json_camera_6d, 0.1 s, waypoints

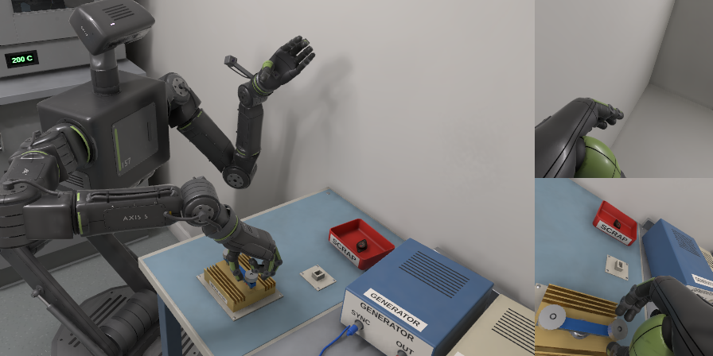R -31 190 998, -5 85 52, 96 -10 27, 33, tips 15 22 124, 23 70 125, 7 71 125, -10 40 66, -22 40 59. L 33 -268 1136, 5 22 -97, -71 70 12, 96, tips 15 12 123, 21 -106 124, 4 -106 125, -13 -107 122, -28 -104 102. Base. Camera 756, 5 -85 -52
{"right": {"position": [-0.031, 0.190, 0.998], "rotation": [-0.281, -0.513, 0.811, 0.958, -0.102, 0.267], "gripper": 0.033, "thumb": [0.015, 0.022, 0.124], "index": [0.023, 0.070, 0.125], "middle": [0.007, 0.071, 0.125], "ring": [-0.010, 0.040, 0.066], "little": [-0.022, 0.040, 0.059]}, "left": {"position": [0.033, -0.268, 1.136], "rotation": [-0.708, -0.682, -0.187, -0.705, 0.699, 0.121], "gripper": 0.096, "thumb": [0.015, 0.012, 0.123], "index": [0.021, -0.106, 0.124], "middle": [0.004, -0.106, 0.125], "ring": [-0.013, -0.107, 0.122], "little": [-0.028, -0.104, 0.102]}, "base": [0.000, 0.000, 0.000]}

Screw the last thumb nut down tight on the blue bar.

{"right": {"position": [-0.031, 0.192, 0.998], "rotation": [-0.878, -0.292, 0.381, 0.476, -0.435, 0.764], "gripper": 0.033, "thumb": [0.015, 0.022, 0.124], "index": [0.023, 0.071, 0.125], "middle": [0.006, 0.070, 0.125], "ring": [-0.010, 0.040, 0.065], "little": [-0.021, 0.040, 0.059]}, "left": {"position": [0.033, -0.268, 1.136], "rotation": [-0.708, -0.681, -0.187, -0.705, 0.699, 0.121], "gripper": 0.096, "thumb": [0.015, 0.012, 0.123], "index": [0.021, -0.106, 0.124], "middle": [0.004, -0.106, 0.125], "ring": [-0.013, -0.107, 0.122], "little": [-0.028, -0.104, 0.102]}, "base": [0.000, 0.000, 0.000]}
